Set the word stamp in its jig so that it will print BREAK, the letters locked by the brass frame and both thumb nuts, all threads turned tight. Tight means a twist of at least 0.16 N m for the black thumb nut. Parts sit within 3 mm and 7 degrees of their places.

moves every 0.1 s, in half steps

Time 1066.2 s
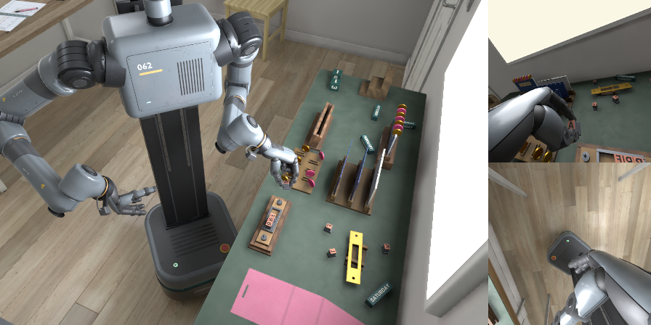C548 R430714408581540543455589503096t517487622i529606623m506607625r482607621e333664442 L534712427516594471402512485003t517468623i525441625m506455563r486458556e495692524

B500500495
B500500481
B500500462
R498500500 L498500498 B500500449
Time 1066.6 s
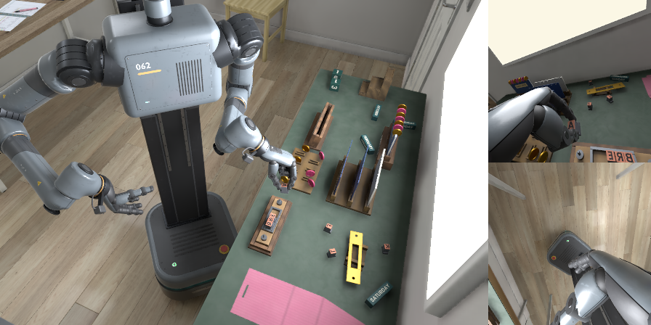C548 R426714409583540539455589506096t517487622i529606623m506607625r482607621e331664447 L531712422515594470401512490003t517468623i525441625m506455563r486458556e497692521

B500500448
R498500500 B500500459
B500500478
L502500502t503484495i499515494
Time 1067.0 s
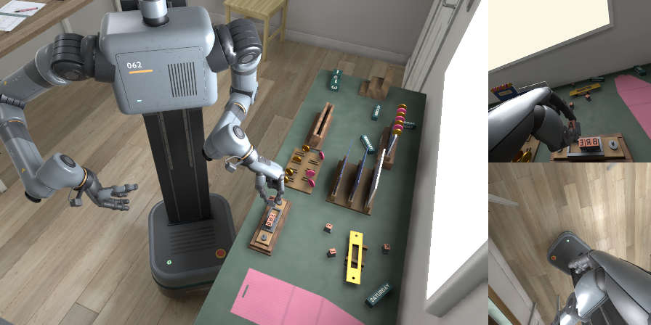C548 R416714411587540528456589511096t517487622i529606623m506607625r482607621e327664462 L522712411511594469401513503003t517468623i525441625m506455563r486458556e501692513

R504500499
hold
hold
hold
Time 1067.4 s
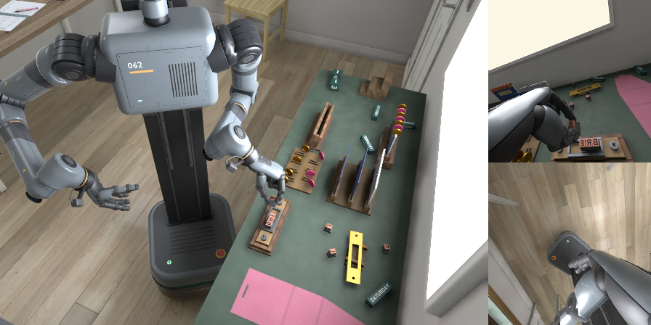C548 R417714411587540528456589511096t517487622i529606623m506607625r482607621e327664461 L522712412511594469401512502003t516468623i525441625m506455563r486458556e501692514

hold
hold
L492498492500504500500
L484496483500506500500
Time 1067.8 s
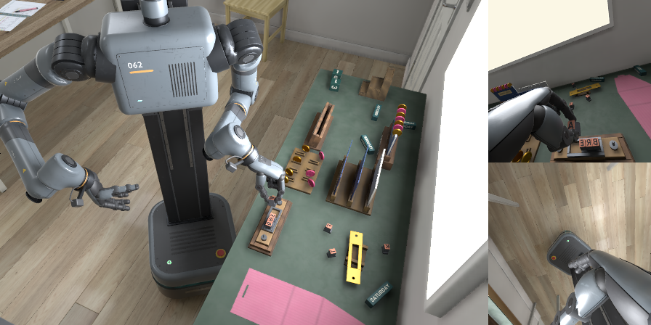C548 R417714411587540528456589511096t517487622i529606623m506607625r482607621e327664461 L522712411511594469401512503003t516468623i525441625m506455563r486458556e501692513

L481500478500506500500
L481504480500508500500
L489502488
hold
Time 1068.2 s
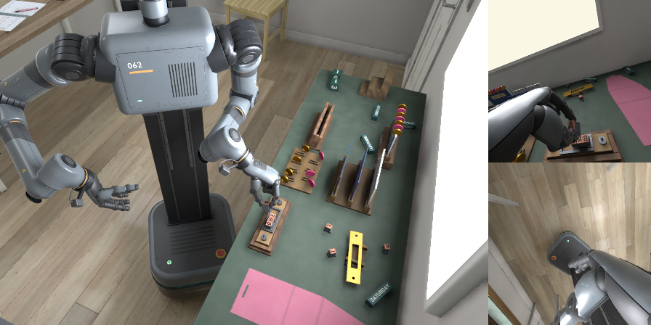C548 R417714411587540528456589511096t517487622i529606623m506607625r482607621e327664461 L518712407509594468401513508003t516468623i525441625m506455563r486458556e501694510

hold
L500500500
B500500502
B500500512
